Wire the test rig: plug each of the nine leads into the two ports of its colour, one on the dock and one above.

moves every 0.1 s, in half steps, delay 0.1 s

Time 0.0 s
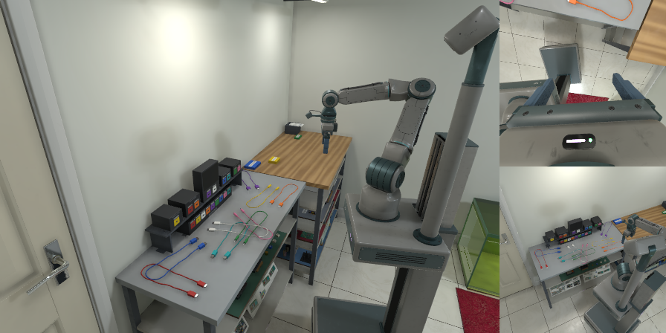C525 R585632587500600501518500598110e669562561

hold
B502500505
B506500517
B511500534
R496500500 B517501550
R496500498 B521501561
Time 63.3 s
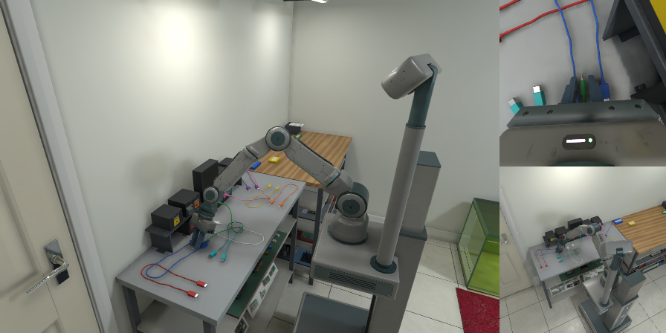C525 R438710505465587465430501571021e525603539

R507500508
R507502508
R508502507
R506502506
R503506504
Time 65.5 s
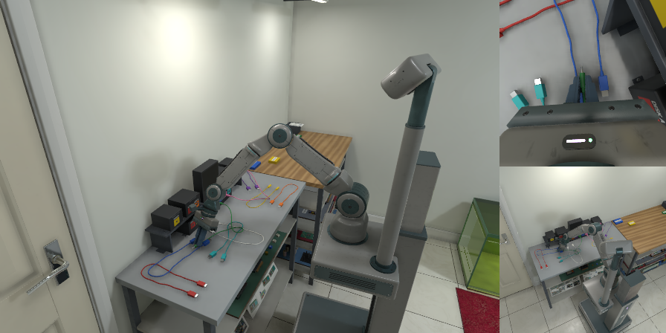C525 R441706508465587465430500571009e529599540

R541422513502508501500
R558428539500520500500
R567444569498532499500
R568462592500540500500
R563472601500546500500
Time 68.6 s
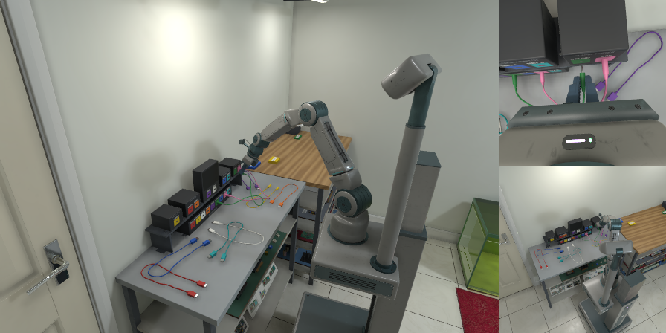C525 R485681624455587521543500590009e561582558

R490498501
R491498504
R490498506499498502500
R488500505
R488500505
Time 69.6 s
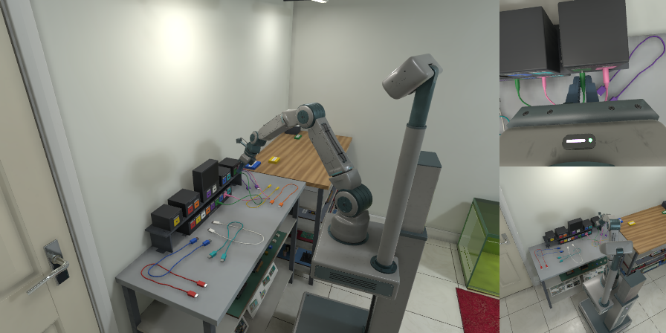C525 R482681626456588519542501591010e558585559

R473500512
R496504503500500500500
R501502498501500503500
hold
R502502496500500500500
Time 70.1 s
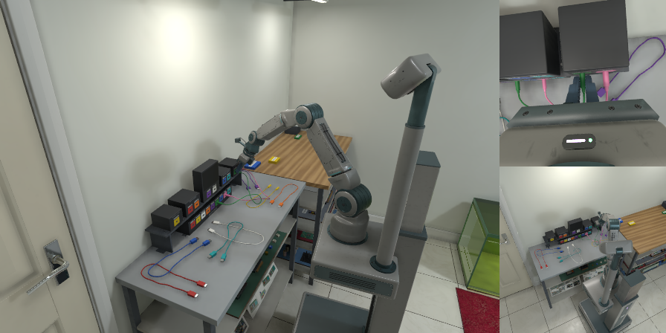C525 R481681626455587520542501591010e558585559

hold
R503502499
R503502499500500500511
R501502498
R499500497
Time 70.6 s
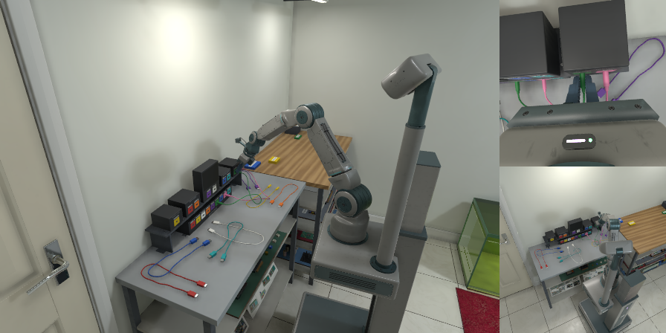C525 R481681626455587520542501591021e558584559

R506484497501500503500
R516466491501500503504
R525450475500498500500
R525444454500492500500
R513464423500482500500
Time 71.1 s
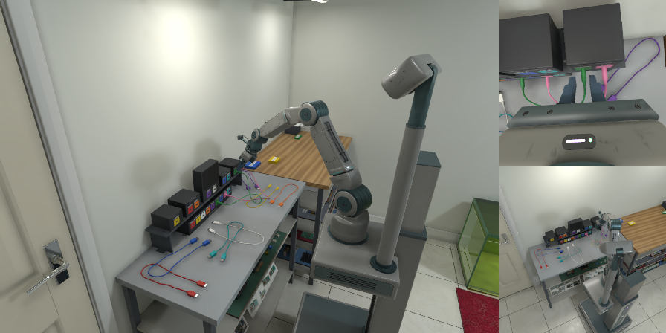C525 R484673622454586520541501591025e565578553

R498498396498472499500
R485522382499462497500
R484528379500454500503
R485526378500448500500
R487528379500448500500
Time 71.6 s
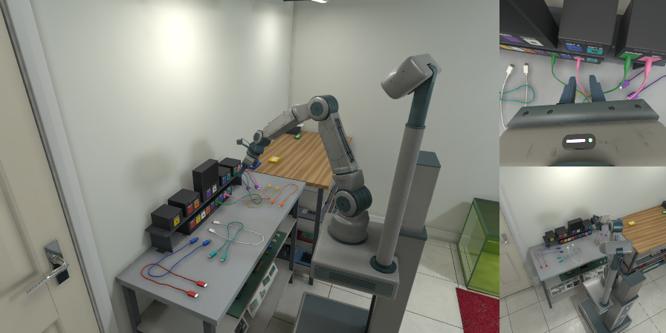C525 R483674593450587505510500599028e570573548

R484528379498448499500
R486528380498446499500
R486528380500446500500
R486528380499448502500
R486528380497448501500
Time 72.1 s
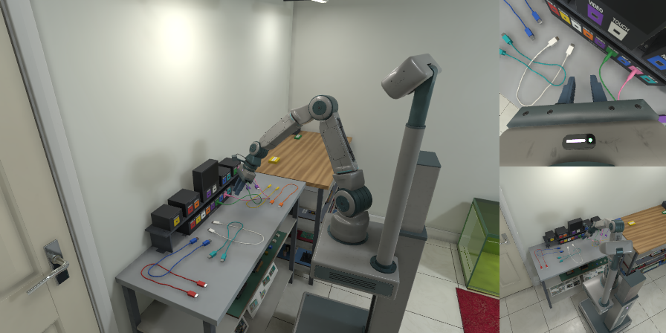C525 R479682561454587481461500592028e568575550

R486530380498446499500
R486530380500446500500
R486528380500448500500
R488526381500448500500
R486528380500448500500
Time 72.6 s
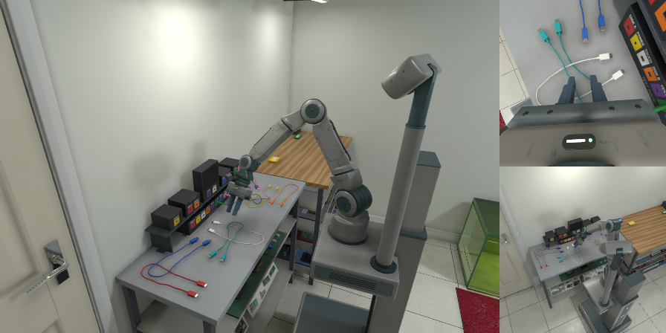C525 R475690529469587461422501563028e557581551

R485528382500454500500
R488528381498462499500e437526470
R488526393500474500500
R489526409500486500500
R491530438499494502500
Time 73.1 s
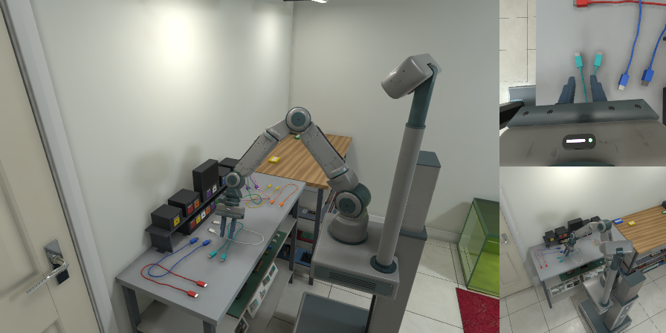C525 R471697498485587453405501532028e541587543

R494534465
R499524486500500500500
R500510496
hold
hold
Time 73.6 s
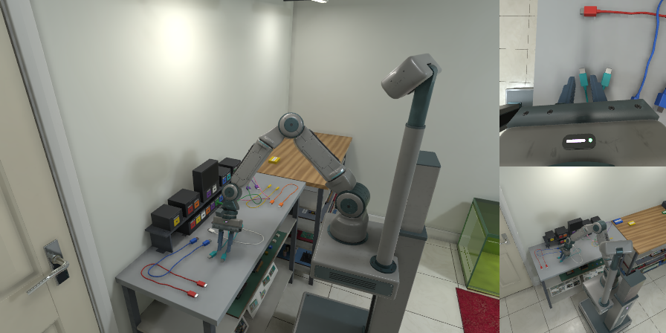C525 R470703491486587452405501530028e537591542

hold
R499512502500492500500
R499526502500486500500
R499532502500488500500
R499528502499492502500
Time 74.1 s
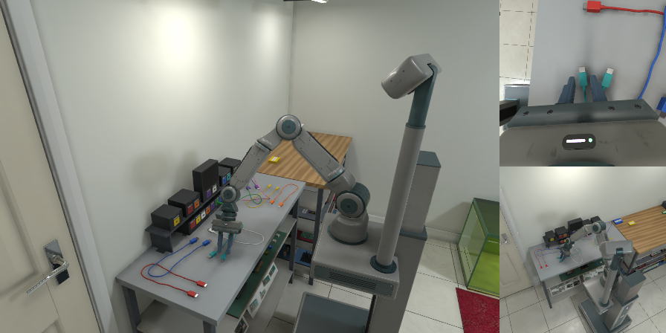C525 R470708491489587452403501524028e534594544

R502520501
R500514500
R501508498
hold
hold
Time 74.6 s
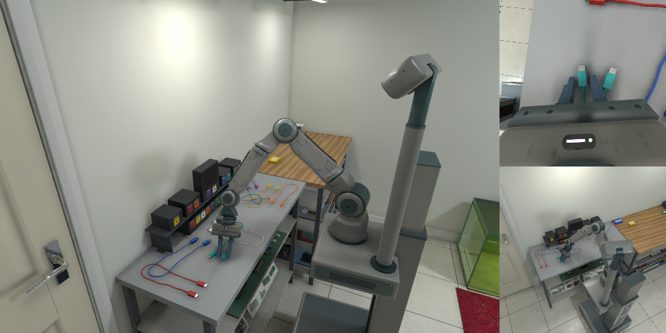C525 R470711491489586451402500522028e532597545

R501500503500500500472
hold
hold
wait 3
R500476500501500498500
R500448500
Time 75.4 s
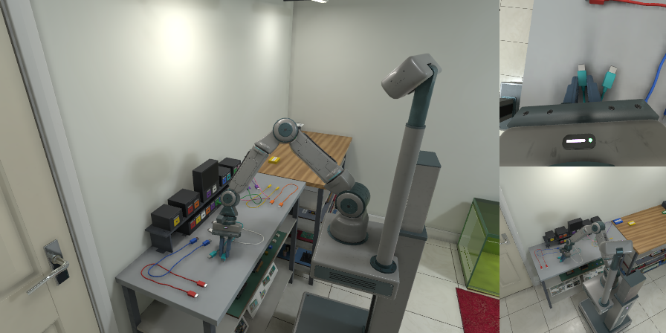C525 R470711491489587451402500522015e533596545

R498422508503500499500
R495406518503500499500
R491392534505504498500
R488384546508508498500
R486382554509514496500
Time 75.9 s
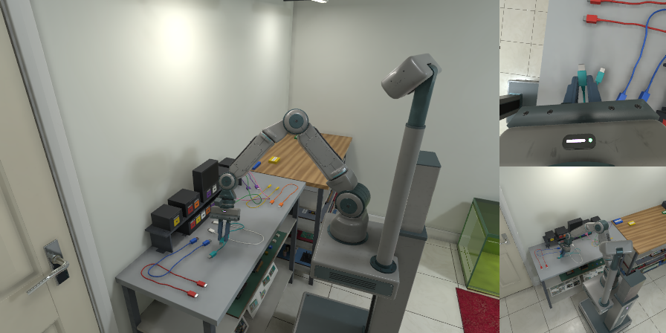C525 R469687497489588455403500524015e546582539

R483384555508520498500
R485382551503528499500
R487380548496534503500
R486380545491536504500
R486378542487538507500
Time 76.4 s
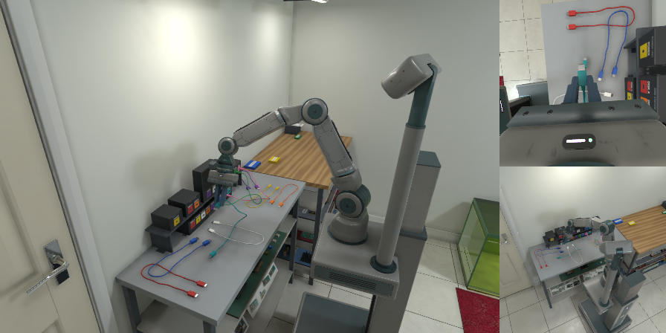C525 R465654511479589460412500547015e561571533

R488378539485540510500
R489376537487540511500
R491376534492538507500
R490374531494538506500
R491374525495540504500
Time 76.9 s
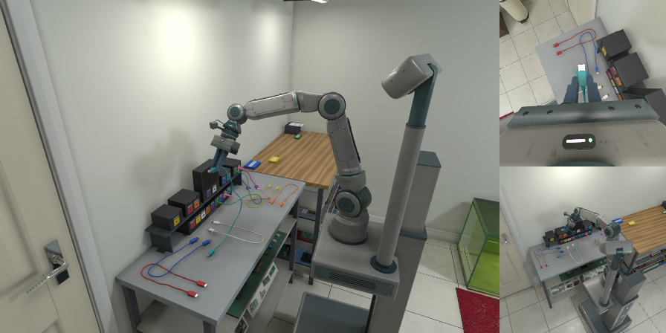C525 R462621521458583463434501575015e574566526

R494374519494540506500
R494378515495538509500
R496384511495536513500
R498396508495532513500
R498406504496528511500
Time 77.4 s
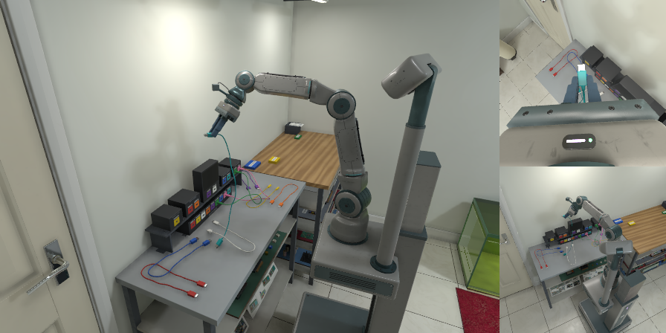C525 R461588525441577477465501594015e579563521

R497416501497526510500
R498418499500526509500
R499418497499524506500
R498420499500524504500
R495422497501524503500
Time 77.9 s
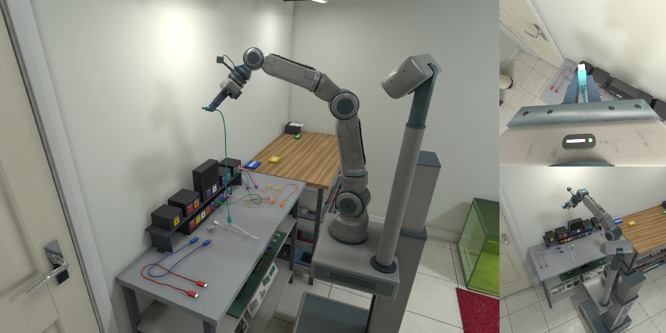C525 R461565525431572491488501599015e577564519

R492426489501524503500
R486460472499526502500
R477500455500526500500
R476532448500524500500
R477550451500524500500
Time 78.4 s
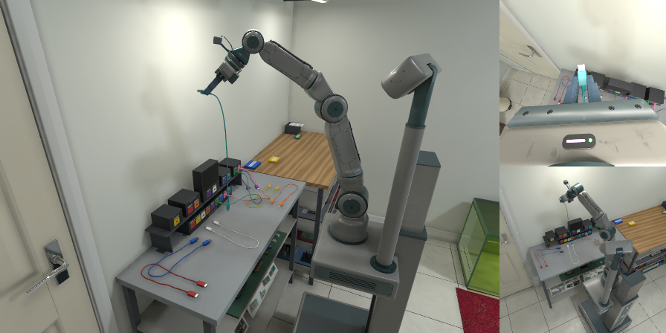C525 R457555518430571508511501599015e568566516

R480558453500524500500
R481562455500522500500
R483566461499520497500
R487568470499518497500
R493574492498516495500
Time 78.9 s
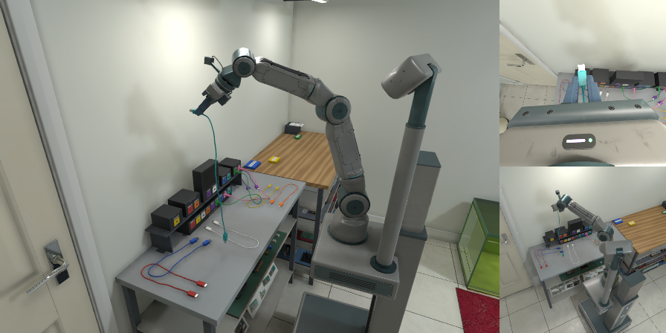C525 R452571506434572522532501595015e568566511

R502580517498514492500
R510580544496512491500
R514580562493508487500
R517586573492504482500
R518590583489502478500
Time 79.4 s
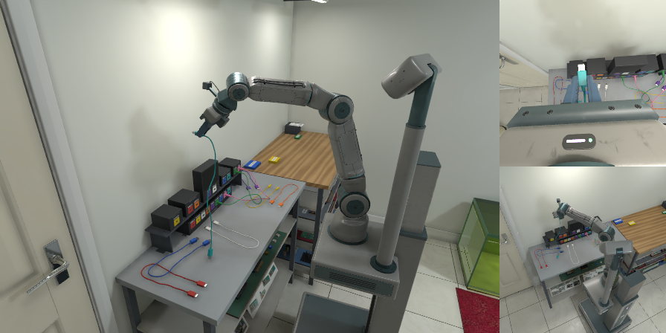C525 R453593515443578526542501591015e572565513

R525590587489502478500
R532586591489500478500
R538582592492500482500
R544578593493500484500
R549576593495500488500
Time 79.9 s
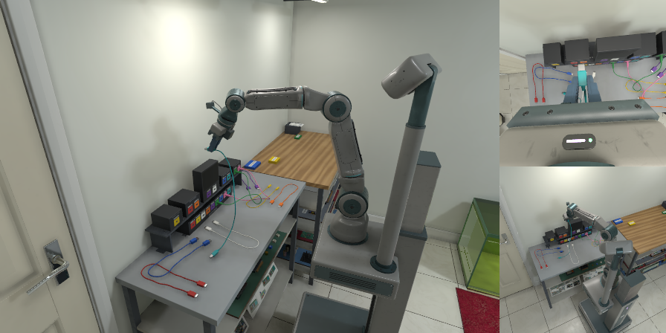C525 R461617539459589519542501591015e573565519

R551572594496500491500
R552572595498500492500
R553572594498500495500
R553572594
R552574593501500503500
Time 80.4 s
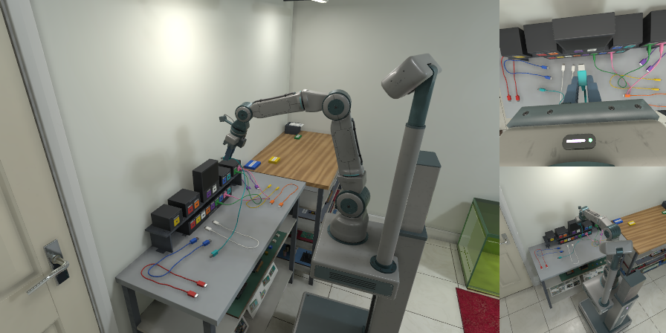C525 R475637565465592516542501591015e576565524

R548580591503500506500
R544584586506500510500
R538590580507500513500
R533598573507502513500
R521610562504502509500
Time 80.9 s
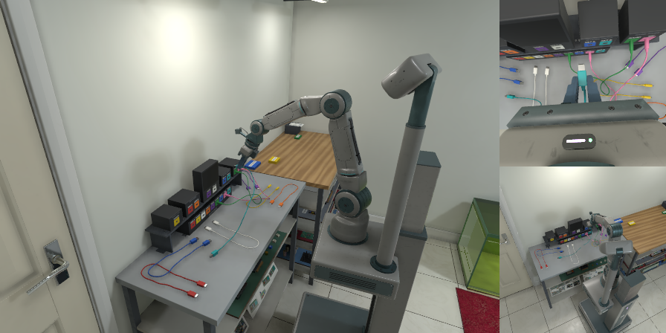C525 R487659588458589519542501591015e575567534

R505618549
R490620543502500501500
R480616537
R468600533
R463580530
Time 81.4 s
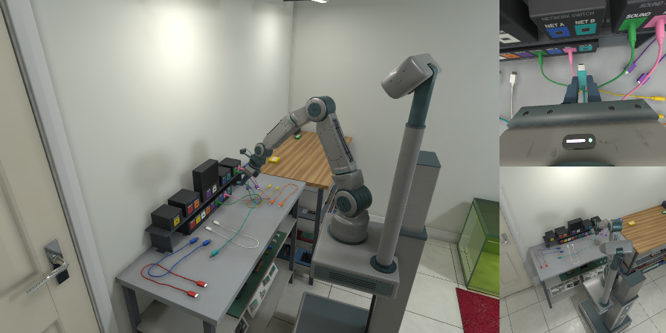C525 R486691600455587520542501591015e562580554

R468558526
R476540519
R488520509
hold
hold
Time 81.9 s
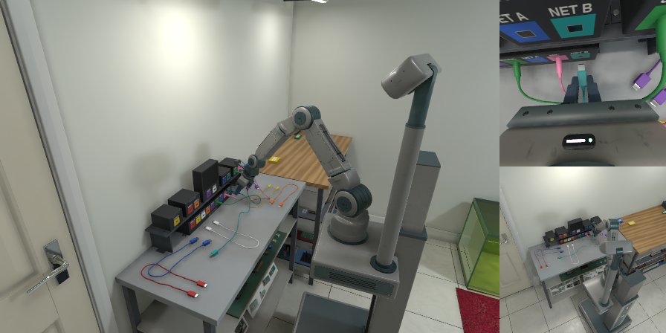C525 R479703605455587521542501591015e556587560

hold
hold
hold
hold
hold
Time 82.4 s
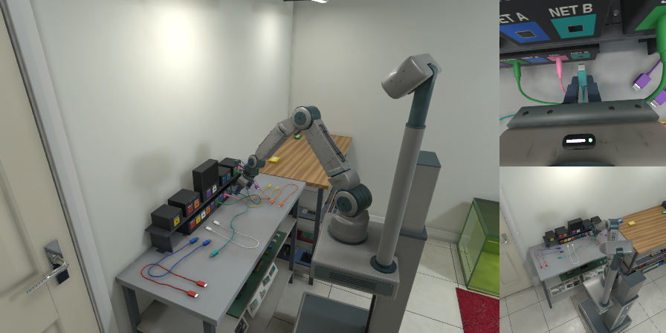C525 R479702605455587521542500591015e556587560

hold
R497500501
R494500503
R491500504
R491500504
R491500504
